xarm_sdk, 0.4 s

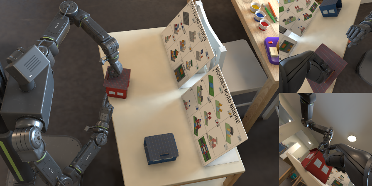R 379 142 41, 22 91 -36, 9 35 93, 0, tips 27 65 79, 24 93 102, 5 34 54, -8 32 49, -18 32 46. L 390 272 107, -42 3 -91, -85 32 41, 0, tips 9 -37 100, 18 -40 105, 2 -44 106, -11 -42 102, -23 -44 91. Base. Camera 436 -871 1680, 6 55 -83, 100 0 7
right.set_servo_cartesian([378.8, 142.1, 40.8, 111.3, 0.0, 166.3])
right.set_gripper_position(0)
right.move_thumb(27.2, 65.4, 79.1)
right.move_index(24.2, 92.6, 102.3)
right.move_middle(4.8, 34.0, 54.1)
right.move_ring(-8.0, 31.5, 48.9)
right.move_little(-18.3, 31.8, 45.8)
left.set_servo_cartesian([389.8, 272.2, 107.4, 155.8, -6.1, -107.9])
left.set_gripper_position(0)
left.move_thumb(9.1, -36.7, 99.9)
left.move_index(17.7, -40.5, 105.0)
left.move_middle(1.8, -44.0, 106.4)
left.move_ring(-10.7, -42.2, 102.3)
left.move_little(-23.4, -43.8, 91.4)
base.move(0.0, 0.0, 0.0)

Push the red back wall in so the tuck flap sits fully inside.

right.set_servo_cartesian([377.8, 139.8, 42.2, 111.1, 0.0, 166.4])
right.move_thumb(27.2, 65.3, 79.1)
right.move_index(24.2, 92.5, 102.4)
right.move_middle(4.7, 33.9, 54.3)
right.move_ring(-8.0, 31.6, 48.8)
right.move_little(-18.3, 31.9, 45.8)
left.set_servo_cartesian([390.2, 272.4, 135.7, 155.8, -6.1, -107.9])
left.move_thumb(10.0, -37.4, 99.7)
left.move_index(18.5, -39.5, 105.0)
left.move_middle(2.8, -43.0, 105.4)
left.move_ring(-10.7, -42.3, 102.3)
left.move_little(-23.3, -44.0, 91.4)
base.move(-0.1, 0.1, 0.0)
